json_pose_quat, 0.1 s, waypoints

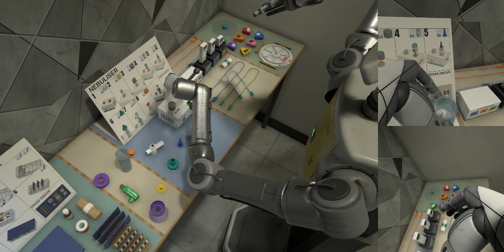R 412 -453 1305, 78 5 -63, -21 -92 -33, 104, tips 9 -10 133, 25 112 135, 7 113 135, -11 113 131. L 657 -278 983, -18 -59 -79, -96 27 2, 22, tips 14 -22 134, 17 -72 135, 7 -48 68, -11 -47 60. Base. Camera 331 572 1915, 19 -56 -81, -94 -35 2
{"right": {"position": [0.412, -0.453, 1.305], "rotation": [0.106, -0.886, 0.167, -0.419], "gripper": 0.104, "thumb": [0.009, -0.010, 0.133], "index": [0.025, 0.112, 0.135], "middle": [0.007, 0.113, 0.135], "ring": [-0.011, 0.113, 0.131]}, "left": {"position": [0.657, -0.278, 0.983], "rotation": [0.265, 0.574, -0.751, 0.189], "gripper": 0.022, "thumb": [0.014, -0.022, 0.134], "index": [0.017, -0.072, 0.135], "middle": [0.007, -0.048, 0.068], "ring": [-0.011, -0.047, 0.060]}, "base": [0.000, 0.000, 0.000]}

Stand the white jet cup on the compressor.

{"right": {"position": [0.413, -0.454, 1.305]}, "left": {"position": [0.658, -0.278, 0.972], "gripper": 0.007, "thumb": [0.016, -0.049, 0.127], "index": [0.020, -0.046, 0.126]}}
